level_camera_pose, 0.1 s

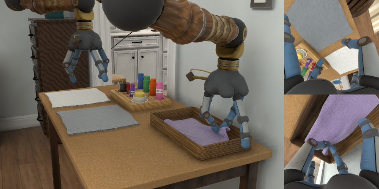R 239 354 892, -2 100 3, 95 1 32, 1, tips 0 -18 177, 116 0 177, 0 3 178, -115 0 177. L -215 265 1208, 0 100 0, -82 0 -58, 95, tips 0 57 179, 146 0 157, 0 -57 179, -144 0 159. Base. Camera 408, 0 27 96, 100 0 0
R560589473498600503595501532001t500500500i500500500m500500500r500500500 L446566552500600500418500442095t500500500i500500500m500500500r500500500 B500500500

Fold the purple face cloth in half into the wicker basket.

R559586473498600502594501533000t500510495m500481488 Lt500499500m500501500r497500498
